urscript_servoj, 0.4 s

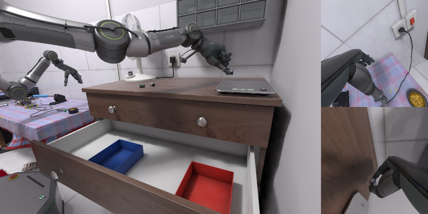R joints 51 55 34 16 -46 -35, 752 -904 794, -5 -74 -67, 100 -6 0, 7, tips 18 39 148, 18 73 150, 7 53 77, -12 50 68, -26 49 62. L joints 38 16 101 13 -101 13, 729 266 721, 0 0 -100, -100 0 0, 114, tips 18 13 147, 25 -124 148, 5 -125 149, -15 -125 145, -33 -123 122. Torso joints 506. Camera -29 -967 864, 83 46 -30, 47 -88 -6
servoj([0.8873, 0.9607, 0.5881, 0.2707, -0.7954, -0.6121]) # right
rq_move(240) # right
set_thumb([0.018, 0.039, 0.148]) # right
set_index([0.018, 0.073, 0.150]) # right
set_middle([0.007, 0.053, 0.077]) # right
set_ring([-0.012, 0.050, 0.068]) # right
set_little([-0.026, 0.049, 0.062]) # right
servoj([0.6679, 0.2812, 1.7624, 0.2225, -1.7554, 0.2264]) # left
rq_move(0) # left
set_thumb([0.018, 0.013, 0.147]) # left
set_index([0.025, -0.124, 0.148]) # left
set_middle([0.005, -0.125, 0.149]) # left
set_ring([-0.015, -0.125, 0.145]) # left
set_little([-0.033, -0.123, 0.122]) # left
set_torso([0.506])

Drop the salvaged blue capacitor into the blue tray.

servoj([0.8052, 0.9888, 0.7362, 0.3553, -0.8852, -0.6247]) # right
rq_move(255) # right
set_thumb([0.019, 0.046, 0.146]) # right
set_index([0.019, 0.066, 0.148]) # right
set_ring([-0.012, 0.051, 0.068]) # right
set_little([-0.025, 0.049, 0.062]) # right
servoj([0.6679, 0.2805, 1.7639, 0.2220, -1.7565, 0.2263]) # left
